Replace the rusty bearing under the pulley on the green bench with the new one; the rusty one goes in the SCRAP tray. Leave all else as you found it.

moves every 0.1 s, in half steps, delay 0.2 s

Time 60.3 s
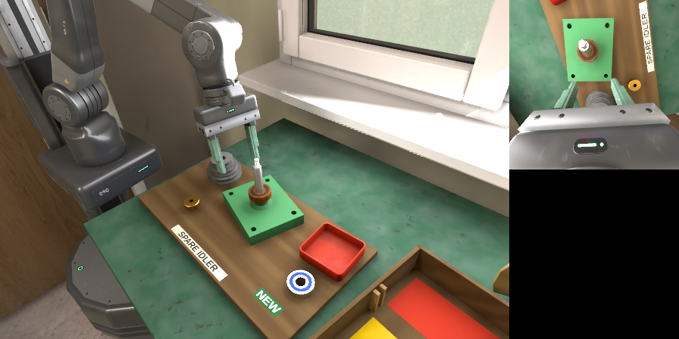C537 R487597379513596476413500451064e418489437

R524514467491500494500
R508516487495500496500
R501510497
hold
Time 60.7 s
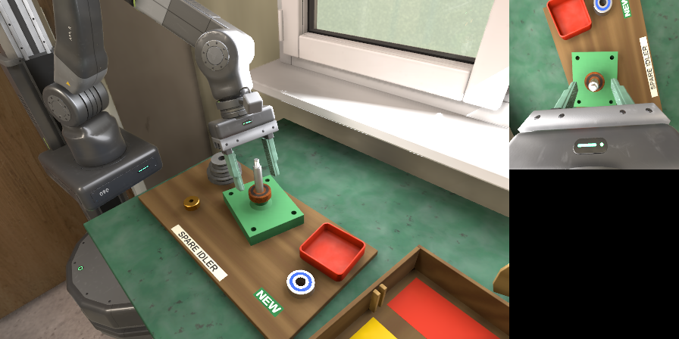C537 R494600371517593469413500451064e423492434

hold
hold
R497508499
R497518499
R497522499
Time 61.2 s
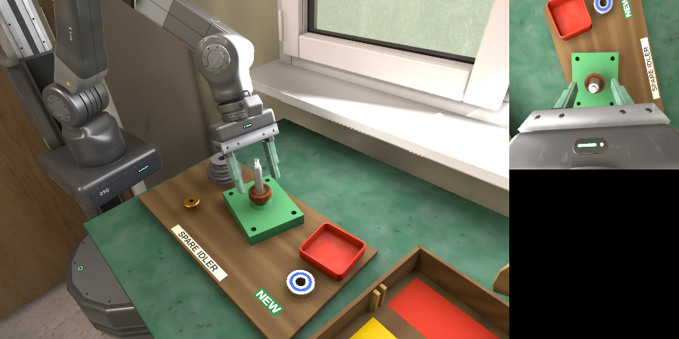C537 R494601371518593469413500451064e423492433

R496520501
hold
R498502501
hold
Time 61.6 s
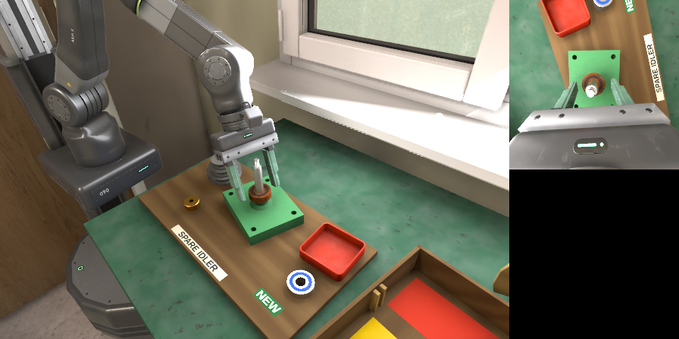C537 R493605371517593469413500451064e425493432

R500500500500500500460
R500498500500500500460
R498498501500500500460
R498498501500500500460
R498498501500500500490
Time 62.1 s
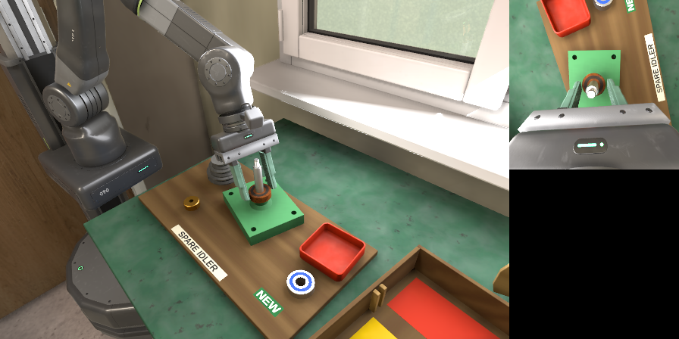C537 R494605371517593469413500451043e425494432

R498498501500500500490
R498498501500500500490
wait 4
R498486501
R498470501
R498446501
R497428499
R497414502
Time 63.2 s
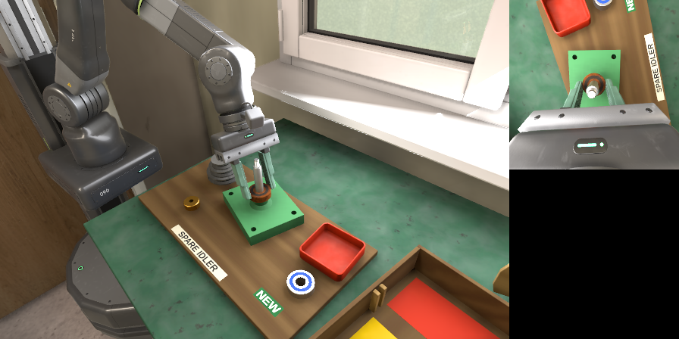C537 R494603371517594469413499451043e423492433

R497422502
R497432502
R499438498500498500500
R513450487
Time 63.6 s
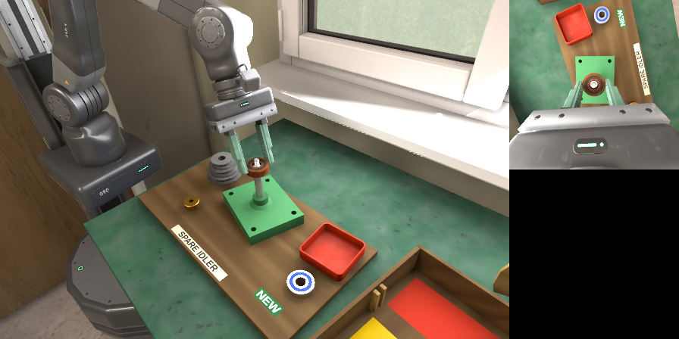C537 R493586371517593469413500451043e416488437

R528474470500496500500
R547492452500494500500
R562496437500494500500
R567500431500492500500
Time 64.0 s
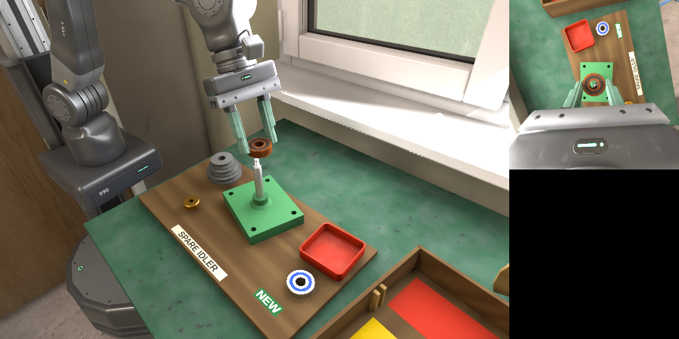C537 R498578366518593469414500449043e420490434

R566508432499490498500
R562524437499490498500
R554542445499492498500
R543564457499492498500
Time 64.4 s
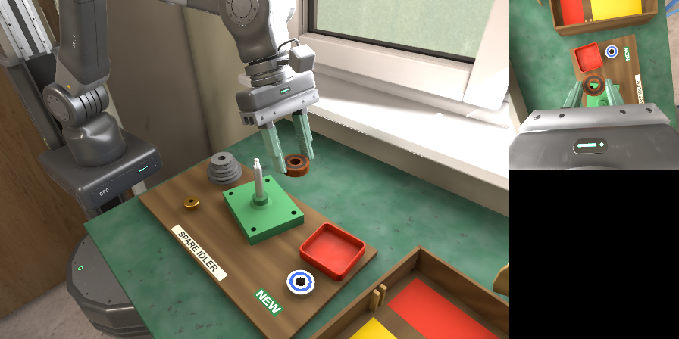C537 R513579351520594471417500444043e434502423

R531580470499492498500
R517584482499494498500
R508580490499494498500
R501558497
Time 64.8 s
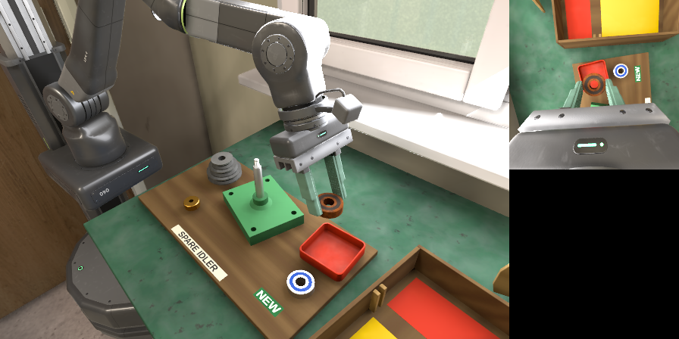C537 R522595342522594472421500439043e443513416

R498536501500498500500
R499514503
hold
R498496501
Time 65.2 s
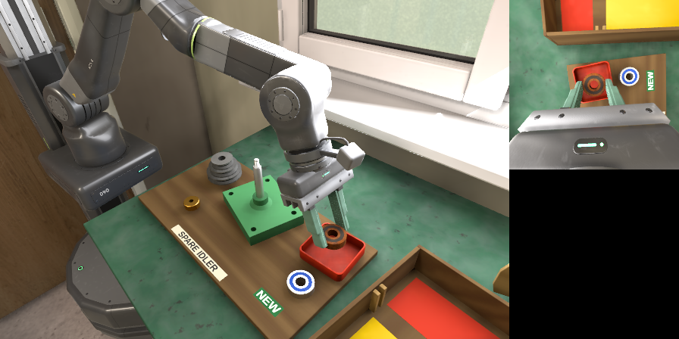C537 R523607341523593472423500437043e445516414

hold
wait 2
R498508501
R497520499
R497530499
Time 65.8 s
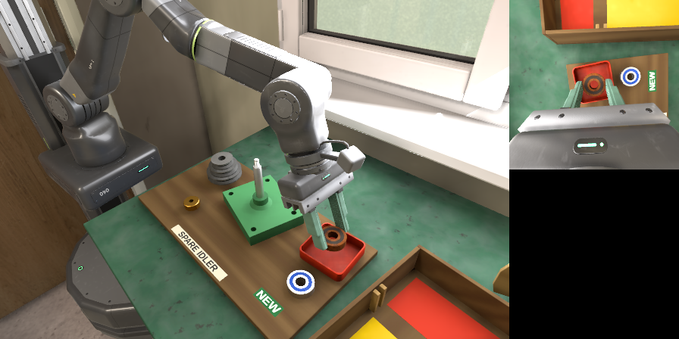C537 R523608341523593472423500437043e445517414

R497532499
R498526501
R498514501
R498504501
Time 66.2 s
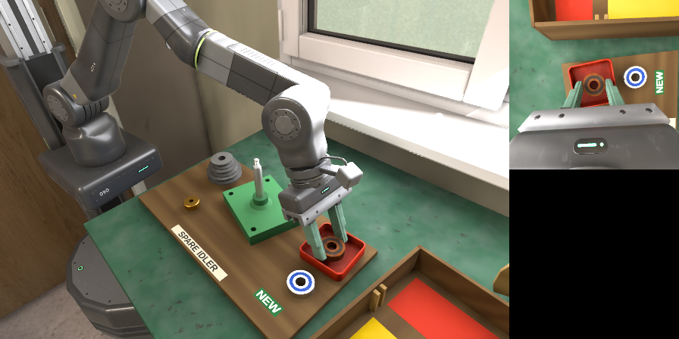C537 R523615341523593472423500437043e447519413

hold
hold
R498502501500500500510
R498502501500500500505
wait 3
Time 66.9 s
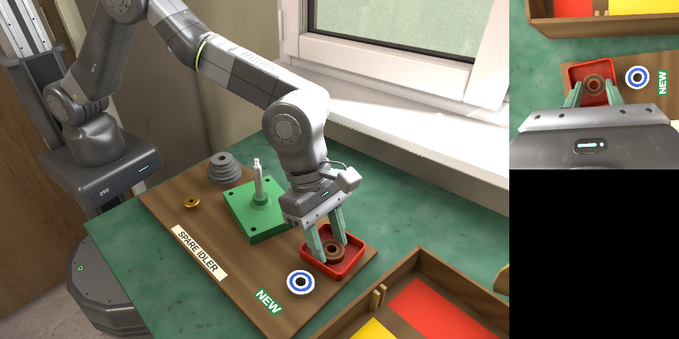C537 R523615341523593472423500437048e447520413

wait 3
R498482501
R497466499500504500500
R494456494500520500500
R488458489500540500516
